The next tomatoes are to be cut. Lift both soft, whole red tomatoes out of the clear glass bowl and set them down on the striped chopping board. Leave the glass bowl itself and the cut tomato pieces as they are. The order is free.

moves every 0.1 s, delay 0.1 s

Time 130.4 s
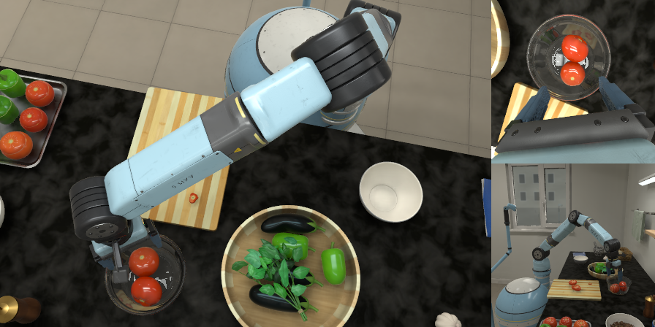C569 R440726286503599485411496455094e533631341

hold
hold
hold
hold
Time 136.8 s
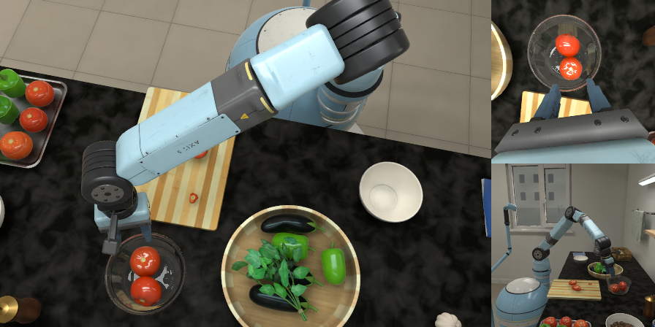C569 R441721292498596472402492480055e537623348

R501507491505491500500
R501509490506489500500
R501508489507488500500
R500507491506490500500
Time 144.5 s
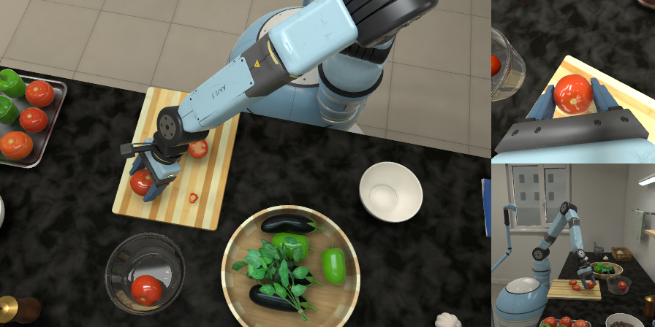C569 R437741327449580469449500586066e544614358

R500509500500499500500
R500506501
R500505501
hold
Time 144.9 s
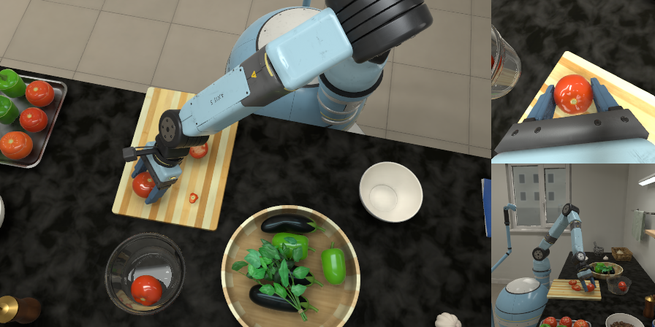C569 R437745327449580469448500586066e544617353

hold
hold
hold
R500500500500500500517
hold
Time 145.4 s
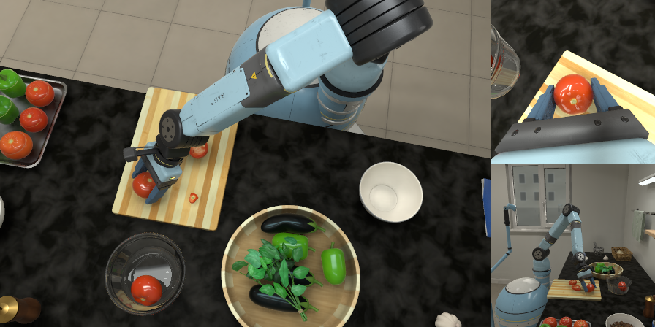C569 R437745327449580469448500586066e544618353

hold
hold
hold
hold
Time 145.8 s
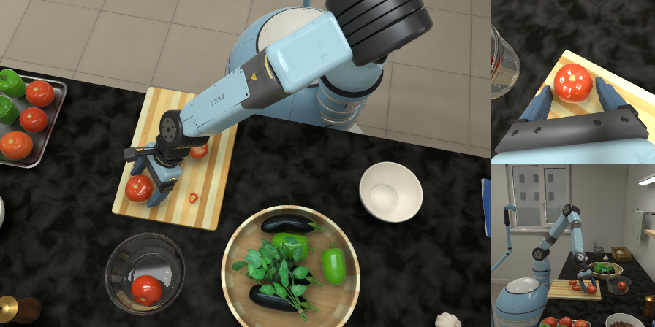C569 R437745327449580469448500586083e544618352

hold
hold
hold
hold
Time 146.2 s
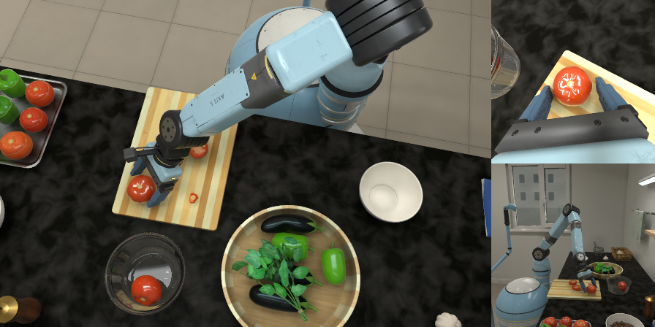C569 R437745327449580469448500586083e544618352

hold
R501496501
R502492502
R505486504
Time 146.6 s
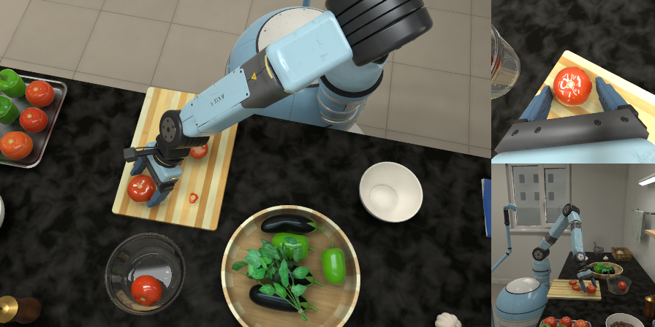C569 R437745327449580469448500586083e544617353

R507481505500500499500
R510473506501498499500
R512468506503496499500
R513468500505493498500e521485519
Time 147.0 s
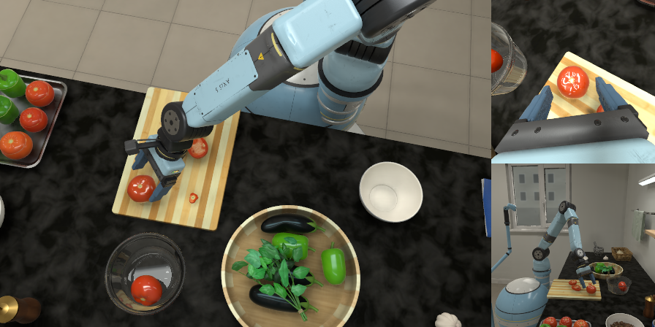C569 R440737329450580469447500585083e546610363

R511470493506491497500e526495500
R511473486507490496500
R508476477508489496500
R506482468510487496500
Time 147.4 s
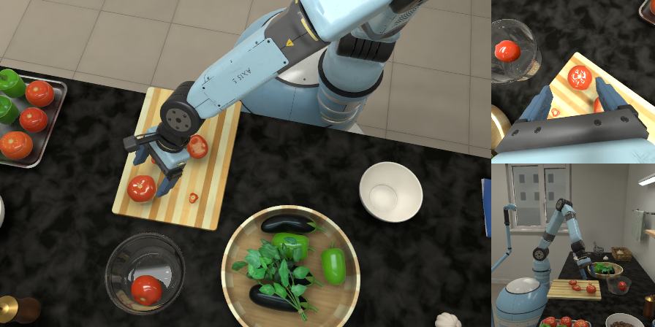C569 R445724327456585470437496578083e556607366

R503488464510486496500
R502492464510485496500
R501496465510485496500
R500497465510486496497
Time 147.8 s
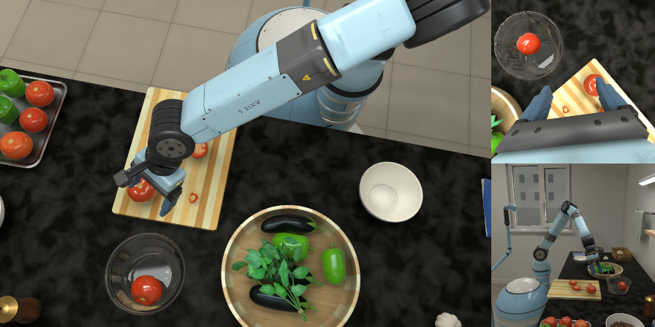C569 R447719312467591475422489562083e561613354

R499497465509486495500
R500497465509486495500
R500497465509486496500
R500498463510485496500
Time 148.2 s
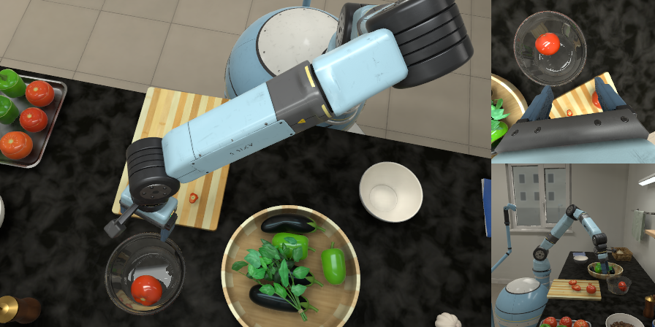C569 R447718297478596483410487543080e557621344

R499500461510485496500
R498503460509487496500
R498507462507489496500
R497510468506491497500
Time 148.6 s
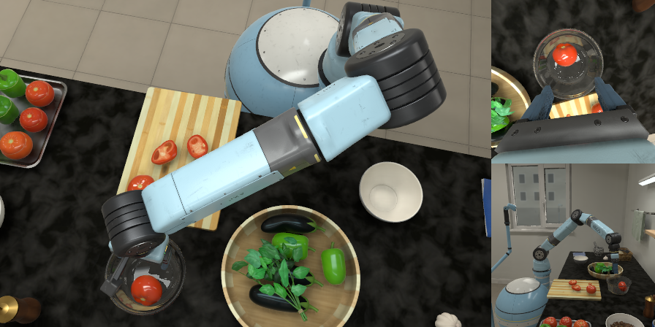C569 R447718280487599494403488521080e551633333

R498514478504493498500
R498515486502496499500
R498511494
R499506498500499500500
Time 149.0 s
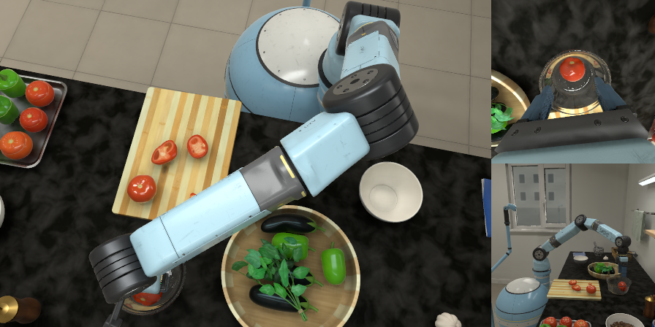C569 R446724270490600500401490510080e545643326

R499502501
hold
hold
R500501500
